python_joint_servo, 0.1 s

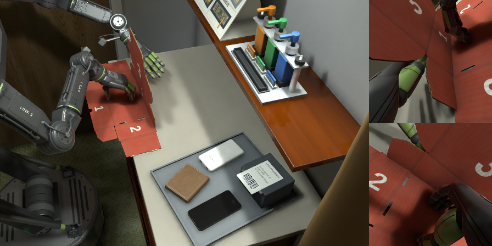R joints 30 9 -63 101 -2 -89 64, 426 29 817, 0 1 -100, 100 1 0, 60, tips 15 9 124, 21 85 125, 4 84 125, -12 85 122, -27 87 109. L joints 50 40 -70 72 111 -34 -71, 551 141 812, 22 -21 -95, -33 90 -28, 30, tips 57 -103 74, 27 -144 97, 4 -153 102, -18 -145 97, -40 -121 88. Torso joints 465. Base. Camera 351 -1050 1781, 21 66 -72, 96 -29 1
right.servo_j([0.518, 0.163, -1.105, 1.762, -0.039, -1.545, 1.109])
right.gripper.move(0.060)
right.move_thumb(0.015, 0.009, 0.124)
right.move_index(0.021, 0.085, 0.125)
right.move_middle(0.004, 0.084, 0.125)
right.move_ring(-0.012, 0.085, 0.122)
right.move_little(-0.027, 0.087, 0.109)
left.servo_j([0.864, 0.698, -1.226, 1.262, 1.940, -0.596, -1.247])
left.gripper.move(0.030)
left.move_thumb(0.057, -0.103, 0.074)
left.move_index(0.027, -0.144, 0.097)
left.move_middle(0.004, -0.153, 0.102)
left.move_ring(-0.018, -0.145, 0.097)
left.move_little(-0.040, -0.121, 0.088)
torso.move(0.465)
base.move(0.000, 0.000, 0.000)

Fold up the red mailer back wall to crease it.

right.servo_j([0.516, 0.163, -1.102, 1.751, -0.030, -1.538, 1.106])
right.gripper.move(0.063)
right.move_middle(0.004, 0.091, 0.126)
left.servo_j([0.844, 0.556, -1.098, 0.942, 2.075, -0.739, -1.465])
left.gripper.move(0.032)
left.move_thumb(0.064, -0.100, 0.074)
left.move_index(0.027, -0.143, 0.097)
left.move_ring(-0.017, -0.145, 0.098)
left.move_little(-0.040, -0.122, 0.086)
